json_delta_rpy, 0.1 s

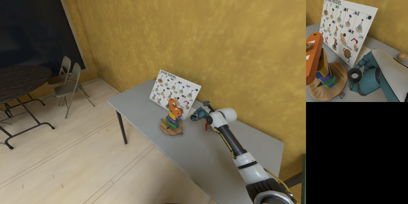R 549 -422 159, 32 48 -82, 84 -55 0, 21, tips 16 20 124, 15 69 125, 6 44 67, -10 42 59, -21 41 54. Base. Camera 83 -26 722, 76 -19 -62, -24 -97 0

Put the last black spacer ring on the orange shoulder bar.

{"arm": {"position": {"x": 4.4, "y": 5.7, "z": 21.5}, "rotation": {"roll": 0.0, "pitch": 0.0, "yaw": 0.3}, "grip": 0.06, "thumb": {"thumb_x": 0.0, "thumb_y": 1.0, "thumb_z": 0.0}, "index": {"index_x": 0.0, "index_y": -1.5, "index_z": -0.5}, "middle": {"middle_x": 0.0, "middle_y": 0.5, "middle_z": -1.2}, "ring": {"ring_x": 0.0, "ring_y": 0.4, "ring_z": -2.0}}}
